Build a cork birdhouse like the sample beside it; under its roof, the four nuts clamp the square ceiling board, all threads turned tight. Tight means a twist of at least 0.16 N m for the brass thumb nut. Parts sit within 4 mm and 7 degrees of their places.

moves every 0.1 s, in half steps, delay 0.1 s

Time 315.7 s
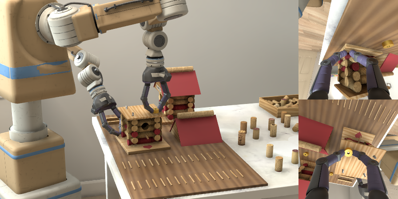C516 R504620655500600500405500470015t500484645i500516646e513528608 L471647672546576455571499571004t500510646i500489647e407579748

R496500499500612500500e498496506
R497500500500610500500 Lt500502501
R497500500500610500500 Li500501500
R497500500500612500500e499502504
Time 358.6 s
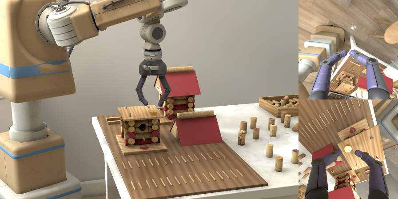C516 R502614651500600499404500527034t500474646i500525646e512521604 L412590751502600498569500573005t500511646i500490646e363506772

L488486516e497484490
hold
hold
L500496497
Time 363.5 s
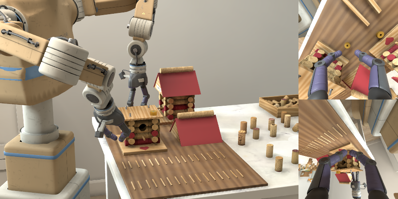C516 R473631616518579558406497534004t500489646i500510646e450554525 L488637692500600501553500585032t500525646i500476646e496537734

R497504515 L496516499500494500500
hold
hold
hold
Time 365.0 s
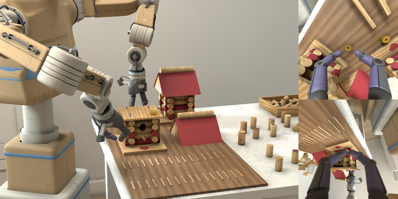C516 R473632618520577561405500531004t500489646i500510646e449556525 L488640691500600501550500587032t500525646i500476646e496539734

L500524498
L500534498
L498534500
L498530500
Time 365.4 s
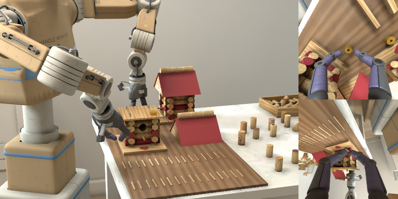C516 R473632618520577561405500531004t500489646i500510646e449556525 L488647691500600501550500587032t500525646i500476646e497544733

L498522500498500498500
L498510500
hold
hold
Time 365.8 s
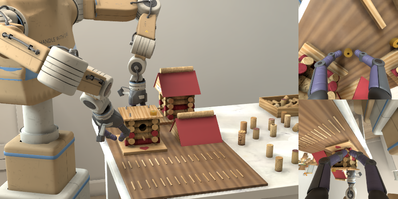C516 R473632618520577561405500531004t500489646i500510646e449556525 L488650691500600500550500587032t500525646i500476646e496547733

R501500504 Lt500495500i500505500
R502504510 L498494498
R502508516 L498474500
R504510520 L498446500t500495500i500505500
R505512521 L498416500i500505500e497436505
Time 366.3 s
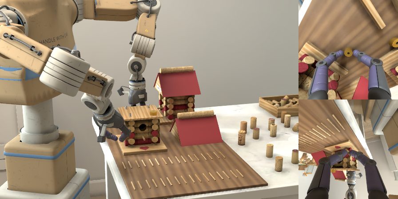C516 R474634621519577561405500531004t500489646i500510646e451558528 L488647691500600500550500587023t500520646i500480646e496543734

R505514521 L500402498502498500500t500496500
R505514521 L499414496502486502500t500495500i500505500
R505514521 L501440496500474502500i500505500
R505514523 L503462493500466500500t500495500i500505500
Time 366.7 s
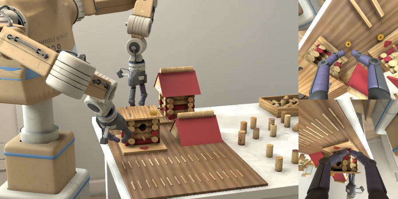C516 R475637626519577561405500531004t500489646i500510646e454561533 L488629691500600500544500590012t500514646i500486646e495530736

R507512523 L503472493500464500500t500495500i500505500
R505512521 L502478491500462500500t500495500i500505500
R505512521 L504480491500462500500t500495500i500505500
R504514520 L506482489500462502500t500495500i500505500
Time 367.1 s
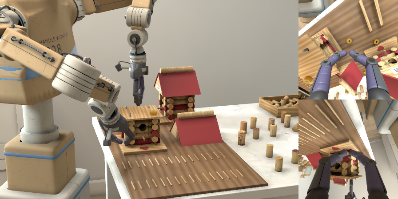C516 R477641631519577561405500531004t500489646i500510646e456564538 L489624689500600500518500598001t500508646i500491647e494527735

R504512518 L507482486500462500500t500497499i500504498
R503512514500498500500 L507482484500460500500t500491496i500515493e501484485
R500510508e507502513 L507484486500462500500t500496498i500508497
R499508504 L507486484500462500500i500506498
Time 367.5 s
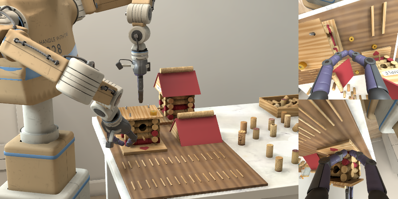C516 R478644634519577561405499530004t500489646i500510646e457566541 L491621687500600500489500599000t500506646i500494646e494524733

R500504502 L509488484500462500500
R498504500 L509490484500462500500t500497499i500505498
R498502500 L509490484500462500500
R498502500 L508492482500462500500
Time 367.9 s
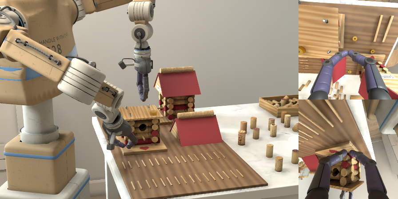C516 R478646635519577561405500530004t500489646i500510646e457567542 L493619683500600500461500592000t500506646i500494647e495524730

R498504500 L508494482500462500500t500497498
R498504500 L510494481500462500500
R498502502 L511492483500462498500i500504498
R498502502 L509492484500462498500
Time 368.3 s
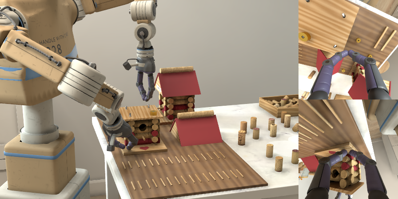C516 R478647635519577561405500530004t500489646i500510646e457568543 L496618680500600500437500578000t500507646i500494647e496524727

R498504500 L508494482500462500500t500498499
R498504500 L510494481500464500500
R498506500 L509494484500466500500e502496483
R496508501 L506496489500474500500
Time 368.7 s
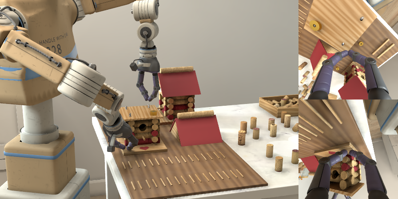C516 R479647635519576562405500530003t500490646i500510646e457568543 L498617676500600500418500557000t500507646i500494646e497524723

R496508501500500500500 L503496493500482500500
Rt500498501 L501496496
Ri500500501
R497508503
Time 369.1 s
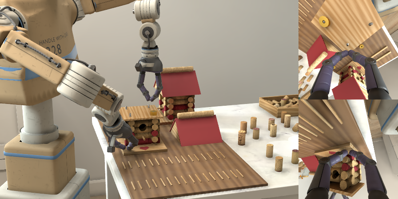C516 R479647635520576562405500530003t500491645i500510646e457568543 L499616674499600500412499548000t500507646i500494646e497524722

hold
Rt500497502i500500501
L495498505500508498500t500503499i500498499
L492498510500518498500t500513500i500488500
Ri500501501 L489498515500528500500t500519500i500481500
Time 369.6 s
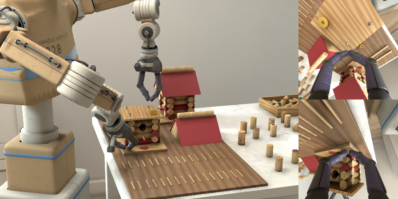C516 R479647635520576562405500530002t500490646i500509646e457568543 L499616675500600500415500553003t500511645i500491646e497524723

L487500517500536500500
L488500519500538500500
Rt500496502 L486498520500538500500t500502500
Ri500502501 L485498518500538500500
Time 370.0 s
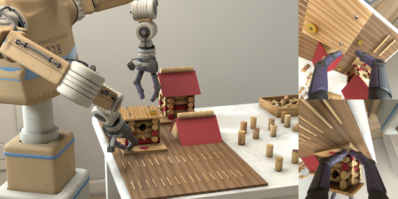C516 R479647635520576562405500530002t500490646i500509647e457568543 L496617679500600500432500574035t500526646i500475646e496524727

L485498518500540500500
L488500519500538500500t500499500i500501500e494494511
L486500520500538500500
L485502518500538500500
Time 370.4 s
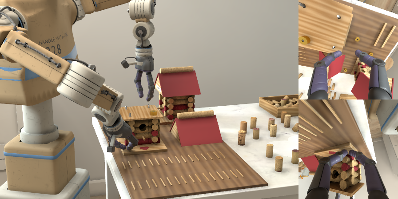C516 R479647635520576562405500530002t500490646i500509647e457568543 L494617683500600500456500590034t500525646i500475646e495523730

Rt500495502 L487502517500538500500
Ri500503501 L487504517500538502500
L487506517500538500500
L487508517500538500500
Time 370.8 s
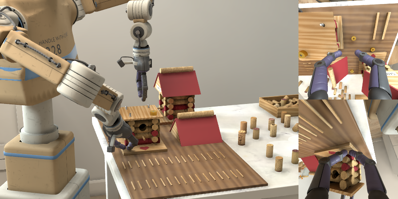C516 R479647635520576562405500530002t500490646i500509646e457568543 L491618686500600500483500599033t500525646i500476646e494524734

L487510515500538500500
L488512513502538500500
L490514512502538500500
Rt500494503i500504501 L490514512500538500500
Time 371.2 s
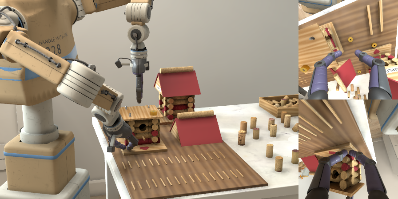C516 R479647635520576562405500530002t500490646i500509646e457568543 L489621689500600500512500599033t500525646i500476646e494526735

L492516510500538500500e501508504
L493518508500538500500e502508500
L495522505500536500500
R496510499 L495546503500526500500
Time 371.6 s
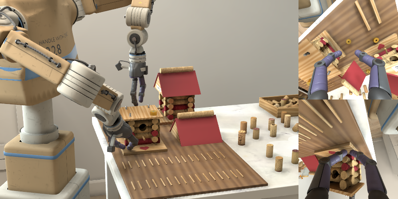C516 R479647636520576562405500530006t500489646i500512647e457569543 L488626691500600500539500592033t500525646i500476646e494529736

Ri500501501 L495570503500514498500
Ri500500501 L497566503500506498500
L498546500
L498522500
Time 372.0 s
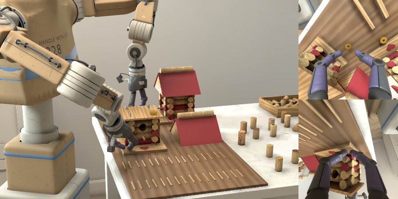C516 R479647636520576562405500530006t500489646i500511647e457569543 L488639691500600500545500589033t500525646i500476646e496539734

hold
Ri500500501
Ri500499500
hold
hold
Rt500496501
hold
Rt500497501
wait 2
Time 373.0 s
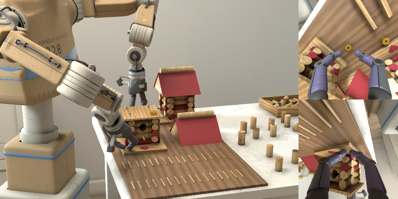C516 R479647636520576562405500530006t500488646i500510647e457569543 L488640691500600500545500589033t500525646i500476646e496540735

Ri500499499 L498512498
Rt500498501 L498526498
L498534500
L500534500
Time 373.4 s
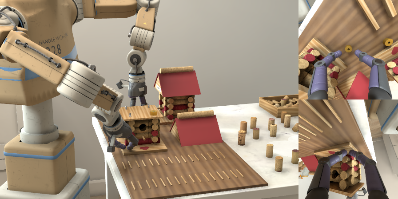C516 R479647636520576562405500530003t500489646i500509646e457569543 L488645691500600500545500589033t500525646i500476646e496543734

L498530500e501520496
Rt500497502 L498522500e501514494
L498510500e501504496
Le500502500
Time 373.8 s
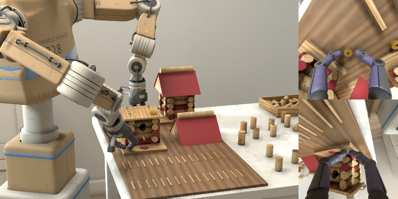C516 R479647636520576562405501530003t500490646i500509646e457569543 L488650691500600500545500589033t500525646i500476646e496547733

L498498498
Rt500497502
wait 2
Ri500501501 Lt500496500i500504500
hold
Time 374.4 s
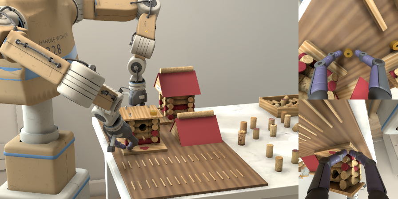C516 R479647636520576562405501530003t500490646i500510646e457569543 L488650691500600500545500589032t500525646i500476646e496547733

Lt500496500
Lt500496500i500504500
Lt500496500i500504500
Lt500496500
Lt500496500i500504500
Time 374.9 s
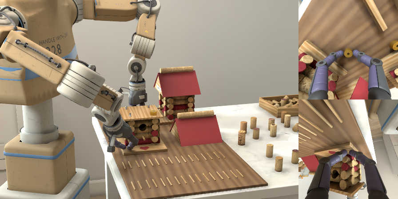C516 R479647636520576562405501530003t500490646i500510647e457569543 L488650691500600500545500589021t500519646i500481646e496547733

Lt500497499i500505499
Lt500489496i500517494
Lt500482492i500528487
Rt500496502i500501500 L498486500t500480490i500530484
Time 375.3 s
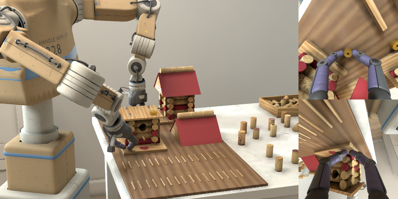C516 R479647636520576562405501530003t500490646i500510647e457569543 L488650691500600500545500589017t500517646i500483646e496547733

L498462500t500479490i500530484
L498434500i500529485
L500408498
L500406498500494502500
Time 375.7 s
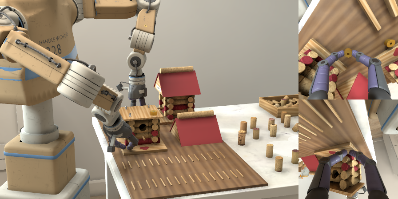C516 R479647636520576562405501530004t500490646i500510647e457569543 L488640691500600500545500589015t500516645i500484646e496538735

L501426496500482502500e492442502
L501448494500472500500
L502466491500466500500
L504476491500462502500
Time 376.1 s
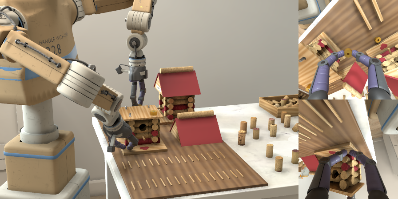C516 R479647636520576562405501530004t500490646i500510647e457569543 L488626690501600499531500595015t500516645i500484646e494529736

L504480491500462502500
L506480489500464500500
L506480489502464500500
L507482486500464500500
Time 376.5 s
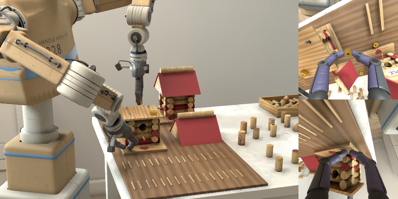C516 R479647636520576562405501530004t500490646i500510647e457569543 L490622688500600500504500600015t500516645i500484646e494526734

L509484484500462500500
L509486484500462500500
Rt500496501 L509488484500462500500
L509490484500464500500
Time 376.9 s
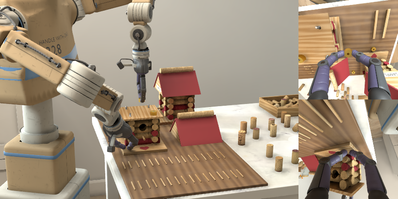C516 R479647636520576562405501530004t500490646i500510647e457569543 L492620685500600500476500597015t500516645i500484646e495525732

L509490484500462500500e502492483
Ri500499500 L510490481500464498500
L510492481500464498500
Rt500501500i500497499 L510494481500462500500
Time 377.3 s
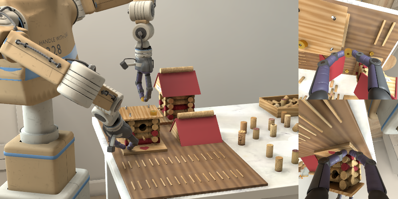C516 R479647636520576562405500530004t500489646i500510646e457569543 L495618681500600500450500587015t500516645i500484646e496524728

Rt500505498i500492497 L511494483500464500500
Rt500508497i500489495 L510492481500464500500
Rt500506498i500492496 L508492482500462500500
Rt500498502i500505502 L508494482500464500500
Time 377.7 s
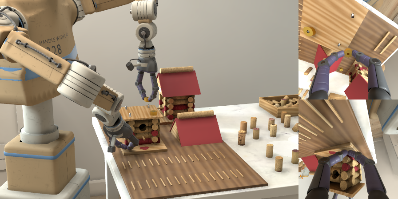C516 R479647636520576562405501530000t500491644i500504644e457569543 L497617678500600500428500570015t500516645i500484646e496524725

L508494482500466498500
Rt500497502 L507494484500470498500
L504496491500478500500
L503496495500488500500
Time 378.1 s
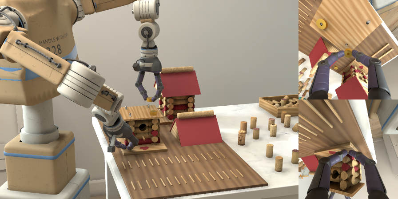C516 R479647636520576562405501530002t500490646i500509646e457569543 L499616674500600500414500550015t500516645i500484646e497525722

Rt500498502
Ri500502501
L498498498
Ri500501500
Rt500497501
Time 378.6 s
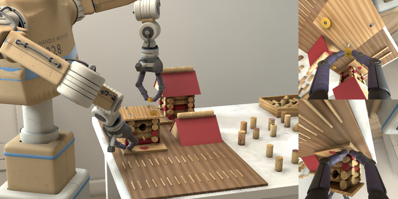C516 R479647636520576562405501530004t500490646i500510646e457569543 L500616674500600500412500548015t500516645i500484646e497525722

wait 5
Rt500497502
hold
hold
L492498490e501494485
L485500479
L486506483
